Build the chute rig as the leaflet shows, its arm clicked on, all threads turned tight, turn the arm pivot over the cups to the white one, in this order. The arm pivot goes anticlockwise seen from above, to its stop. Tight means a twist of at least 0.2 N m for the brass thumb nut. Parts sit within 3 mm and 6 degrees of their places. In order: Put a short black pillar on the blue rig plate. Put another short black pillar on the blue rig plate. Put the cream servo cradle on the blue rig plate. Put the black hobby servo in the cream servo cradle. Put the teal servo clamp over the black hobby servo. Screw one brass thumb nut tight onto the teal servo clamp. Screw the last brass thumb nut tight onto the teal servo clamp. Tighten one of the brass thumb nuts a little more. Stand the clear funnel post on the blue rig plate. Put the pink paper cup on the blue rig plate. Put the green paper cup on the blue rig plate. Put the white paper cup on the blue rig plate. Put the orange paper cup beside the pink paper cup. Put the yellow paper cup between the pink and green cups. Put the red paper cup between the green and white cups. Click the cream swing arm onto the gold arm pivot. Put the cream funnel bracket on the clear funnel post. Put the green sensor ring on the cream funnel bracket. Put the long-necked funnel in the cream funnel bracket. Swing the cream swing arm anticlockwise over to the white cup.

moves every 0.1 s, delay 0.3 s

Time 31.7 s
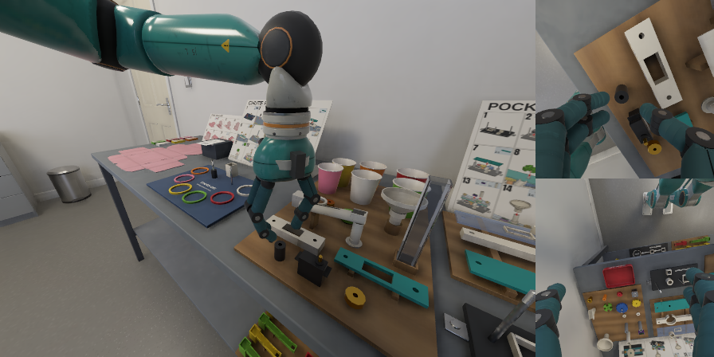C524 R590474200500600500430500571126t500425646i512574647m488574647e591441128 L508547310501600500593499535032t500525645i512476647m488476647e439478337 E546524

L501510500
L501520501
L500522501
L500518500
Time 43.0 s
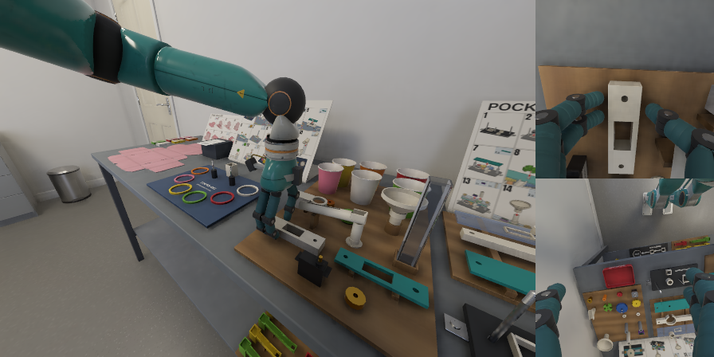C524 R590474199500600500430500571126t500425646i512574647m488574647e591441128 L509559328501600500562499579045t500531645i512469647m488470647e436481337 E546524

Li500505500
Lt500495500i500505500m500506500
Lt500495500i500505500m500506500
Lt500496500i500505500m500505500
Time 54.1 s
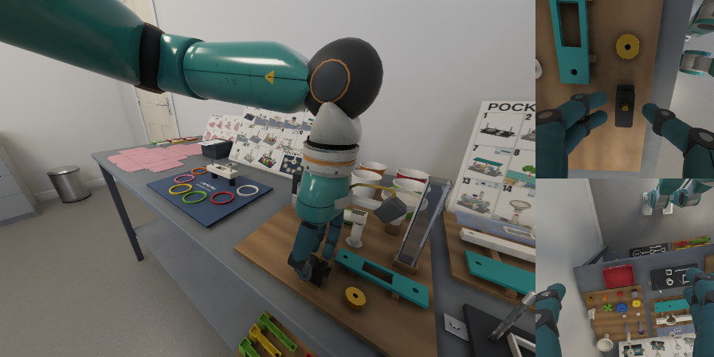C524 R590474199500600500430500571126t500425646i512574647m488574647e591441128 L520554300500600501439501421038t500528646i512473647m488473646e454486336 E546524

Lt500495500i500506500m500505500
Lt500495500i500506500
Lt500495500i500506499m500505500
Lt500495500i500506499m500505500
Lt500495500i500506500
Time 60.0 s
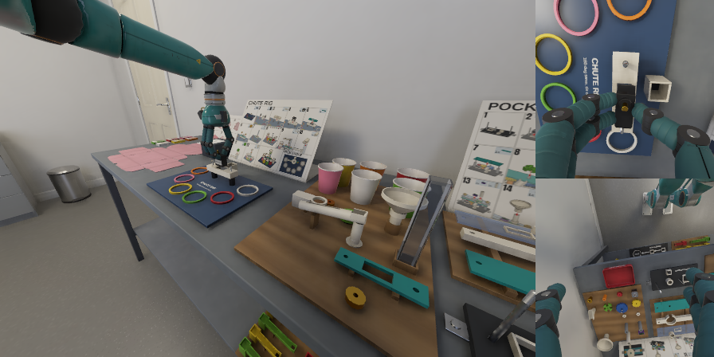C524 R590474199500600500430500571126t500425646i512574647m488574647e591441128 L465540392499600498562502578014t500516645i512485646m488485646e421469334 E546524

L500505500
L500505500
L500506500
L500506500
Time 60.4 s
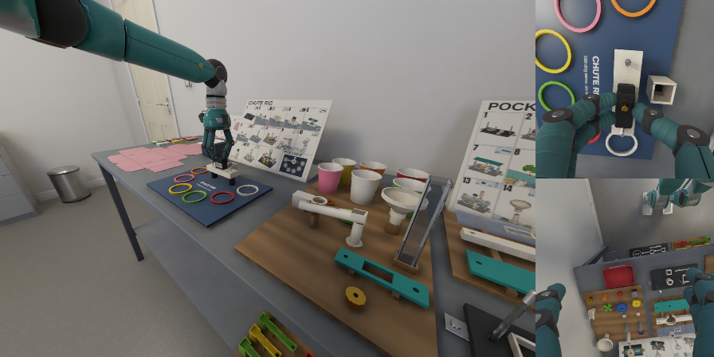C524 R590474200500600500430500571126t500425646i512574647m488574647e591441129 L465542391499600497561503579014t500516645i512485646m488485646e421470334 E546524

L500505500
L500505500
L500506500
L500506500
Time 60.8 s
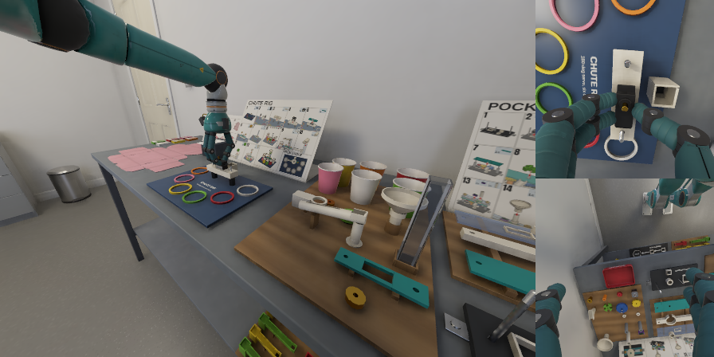C524 R590474200500600500430500571126t500425646i512574647m488574647e591441129 L465545391499600497561503579014t500516645i512485646m488485646e421471334 E546524

L500505500
L500505500
hold
L500500500
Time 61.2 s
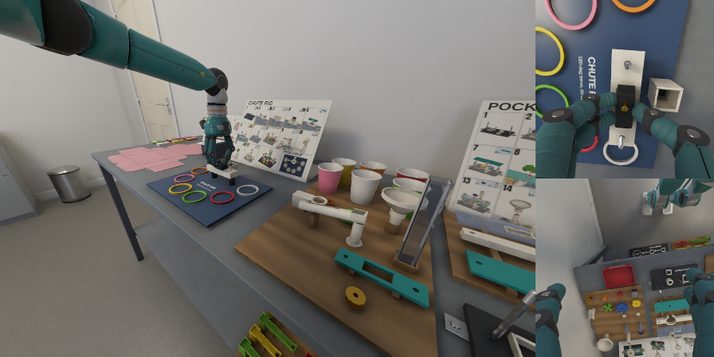C524 R590474200500600500430500571126t500425646i512574647m488574647e591441129 L465547391499600497561503579014t500516645i512485646m488485646e422472334 E546524

hold
hold
hold
hold
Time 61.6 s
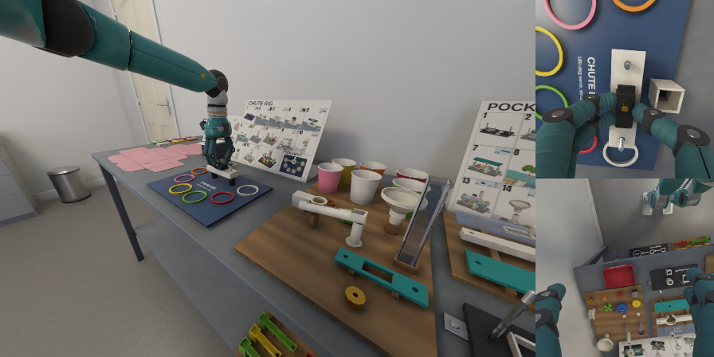C524 R590474200500600500430500571126t500425646i512574647m488574647e591441129 L465548392499600497561503579014t500516645i512485646m488485646e422472335 E546524

hold
L499499500t500482492i500515494m500514494
Lt500494498i500505499m500505499
L500498500t500501500i500499500m500499500
L500497500t500502500i500498500m500498500
L500487500t500503500i500497500m500497500
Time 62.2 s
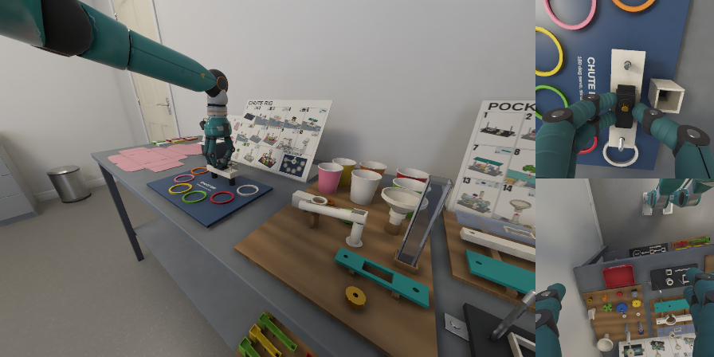C524 R590474200500600500430500571126t500425646i512574647m488574647e591441129 L465547391499600497561503579014t500516645i512485646m488484646e422472334 E546524

L501478499t500504500i500496500m500496500
L505478493t500512500i500488500m500488500
L510485485t500512500i500488500
L519492473
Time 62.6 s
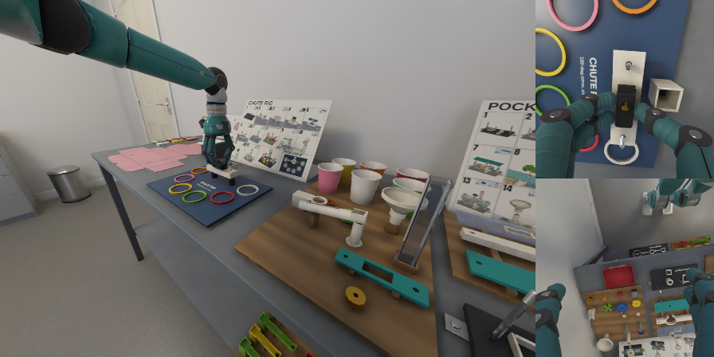C524 R590474200500600500430500571126t500425646i512574647m488574647e591441128 L465543391499600497561503579020t500519645i512482647m488482646e421470334 E546524

L526498462
L531501454500500499500m500498500
L533501450
L534501448
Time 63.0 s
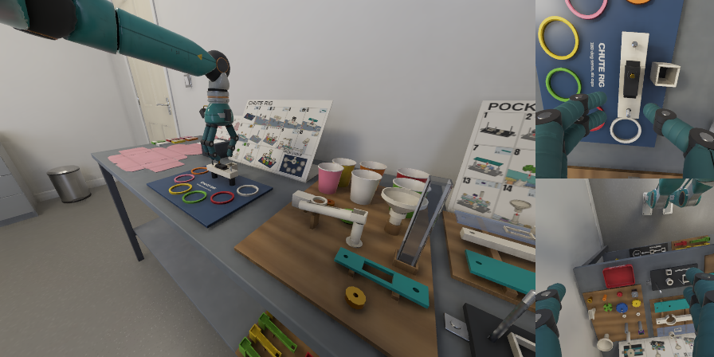C524 R590474200500600500430500571126t500425646i512574647m488574647e591441129 L471538382499600497561503579043t500531645i512471647m488471646e417466333 E546524

L535501447500500499500
L535501448
L535501448e519505507
L535501448
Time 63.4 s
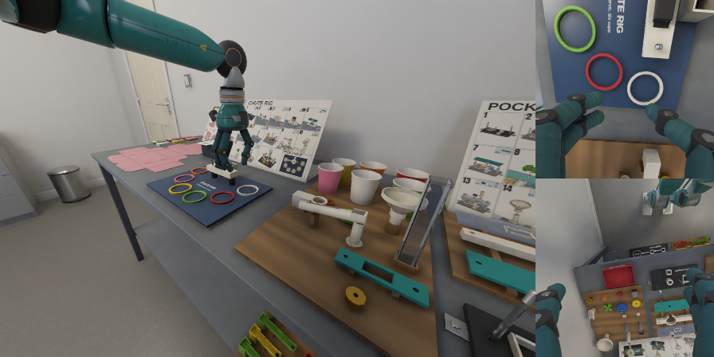C524 R590474200500600500430500571126t500425646i512574647m488574647e591441129 L485538360499600498561502579045t500532645i512470647m488470646e418466333 E546524

L536500449500500500500
L539500451500500499500
L541501453
L545501457
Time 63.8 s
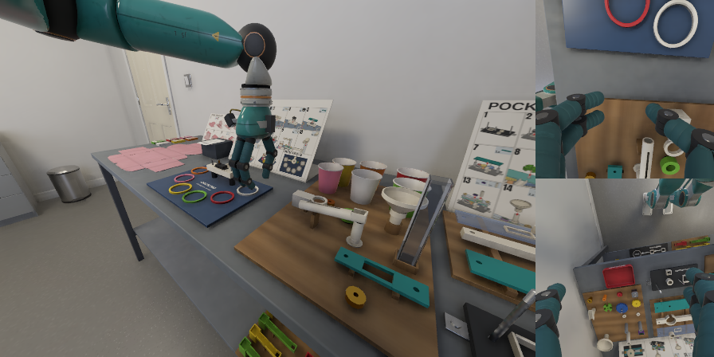C524 R590474200500600500430500571126t500425646i512574647m488574647e591441129 L500538336499600499561502579045t500532645i512470647m488470646e429469336 E546524

L548501461500500500500e556512499
L550501465500500499500e557509495
L550503469
L543514473
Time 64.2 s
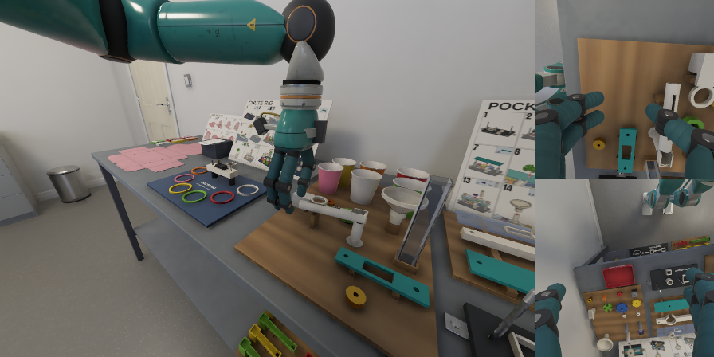C524 R590474200500600500430500571126t500425646i512574647m488574647e591440129 L519538316500600499561501579045t500532645i512470647m488470646e451476338 E546524

L534521480501501499500
L519526488
L507524495500500499500
L501515499
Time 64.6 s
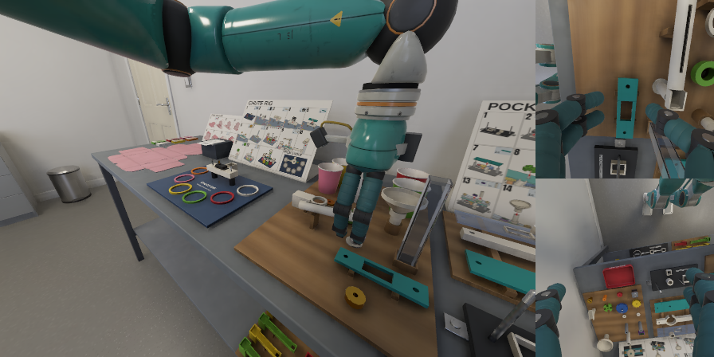C524 R590474200500600500430500571126t500425646i512574647m488574647e591441129 L539543303500600499561501579045t500532645i512470647m488470646e472482333 E546524

hold
hold
hold
L500509501
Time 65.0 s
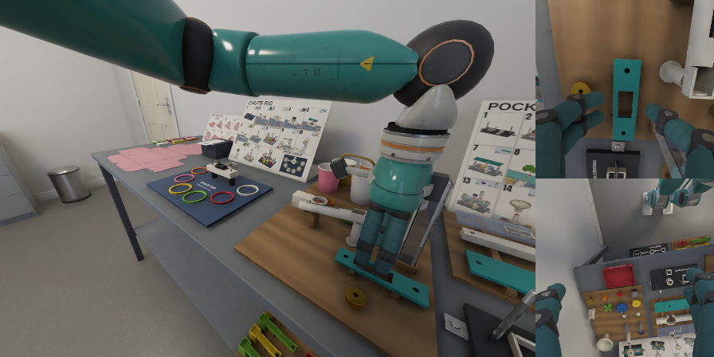C524 R590474200500600500430500571126t500425646i512574647m488574647e591441129 L543551301500600500562500579045t500532645i512470647m488470646e474486331 E546524

L500518502
L500520501
L500516500
L500509500
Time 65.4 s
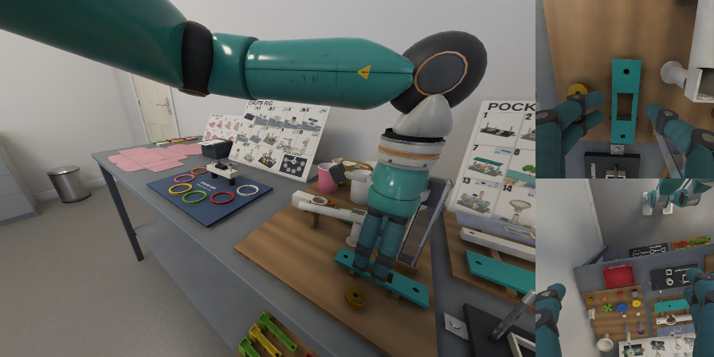C524 R590474200500600500430500571126t500425646i512574647m488574647e591441129 L543555301501600500562500579045t500532645i512470647m488470646e474488331 E546524

hold
hold
Lt500496500i500504500m500504500
Lt500495500i500505500
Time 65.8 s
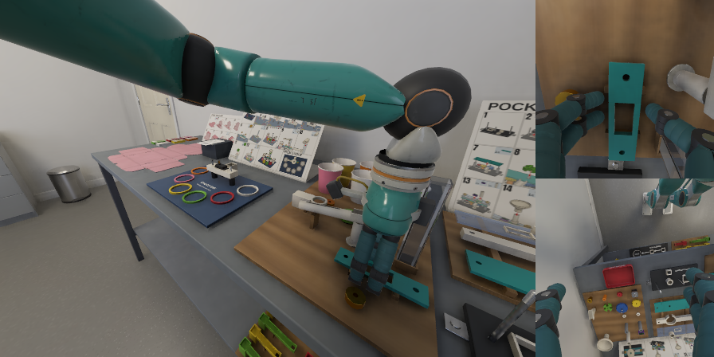C524 R590474199500600500430500571126t500425646i512574647m488574647e591441129 L543559301501600500562500579045t500532645i512470647m488470646e474490330 E546524

Lt500495500i500505500m500504500
Lt500495500i500501500m500504500
L500500500t500495500m500504500
Lt500495500m500504500
Lt500495500m500504500
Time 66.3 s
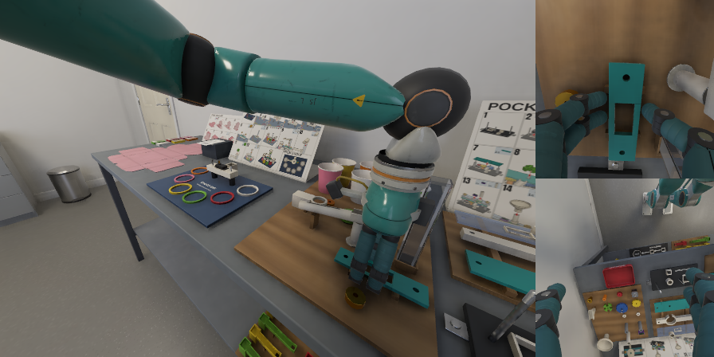C524 R590474199500600500430500571126t500425646i512574647m488574647e591441129 L543559301501600500562500579036t500526645i512473647m488474646e474490330 E546524

Lt500496499i500505499m500503500
Lt500492497i500509498m500507498
Lt500488495i500512497m500511497
hold
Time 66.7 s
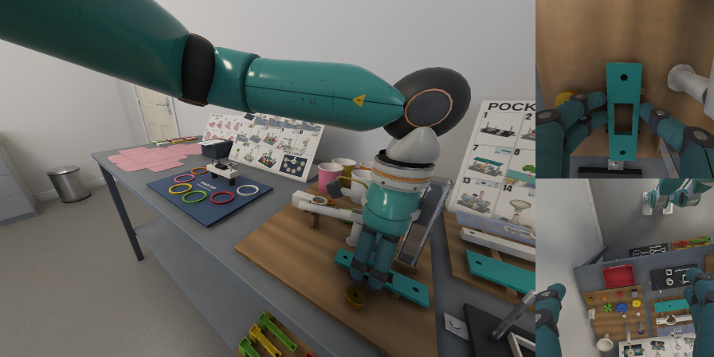C524 R590474200500600500430500571126t500425646i512574647m488574647e591441129 L543559301501600500562500579032t500523646i512473647m488475647e474490330 E546524

Lt500487495i500511497m500513496
Lt500490497i500509498m500511497
Lt500491497m500510497
hold
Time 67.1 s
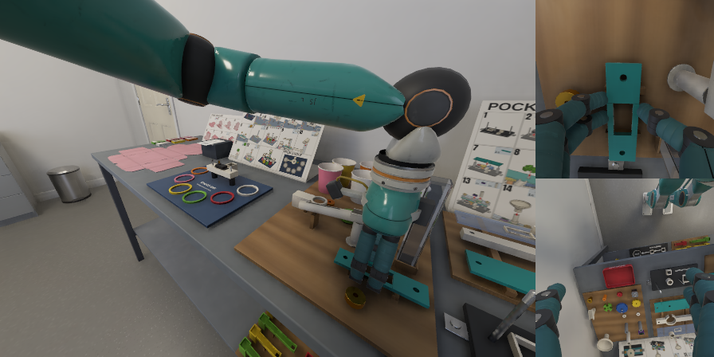C524 R590474200500600500430500571126t500425646i512574647m488574647e591441129 L543559301501600500562500579029t500521645i512475646m488476646e474490330 E546524

L500498500
L500490500
L500478501
L498466504
L493458509
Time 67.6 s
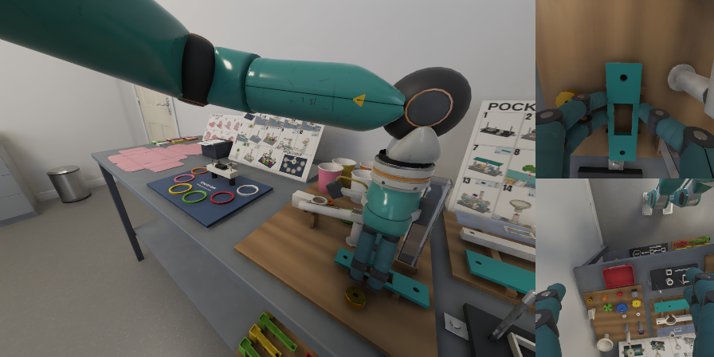C524 R590474200500600500430500571126t500425646i512574647m488574647e591441129 L543558301501600500562500579029t500522645i512475646m488476646e474490331 E546524

L483461519
L473469530t500489497
L465482539t500488496i500509498m500511497
L462493543t500490497i500507498m500510497
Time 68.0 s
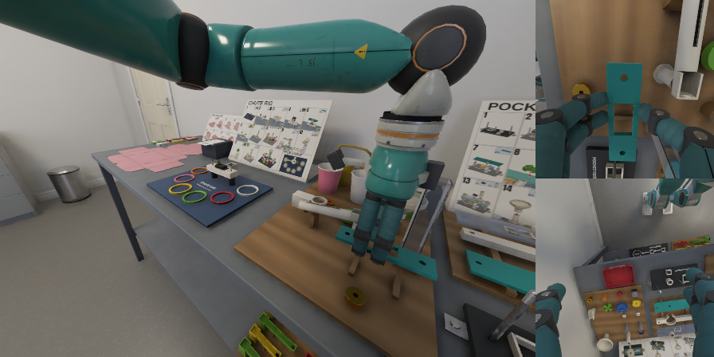C524 R590474199500600500430500571126t500425646i512574647m488574647e591441128 L541543304501600500562499579029t500522645i512475646m488476646e469480334 E546524

L461499544
L461500544
L461500544
L460500544500500501500
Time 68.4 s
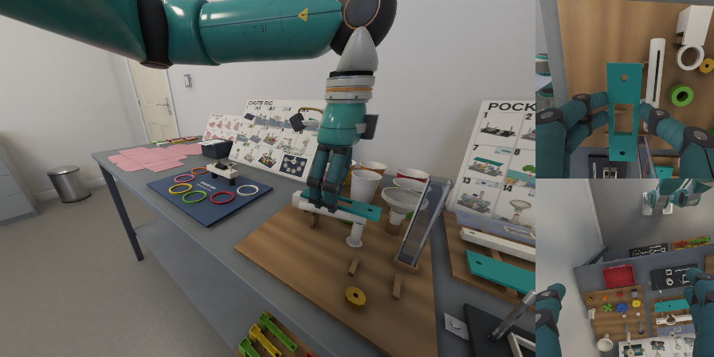C524 R590474200500600500430500571126t500425646i512574647m488574647e591441128 L525536322501600500562500579029t500522645i512475646m488476646e448475338 E546524

L460501544
L461500545e469487494
L461500545e473487493
L460500544500501500500
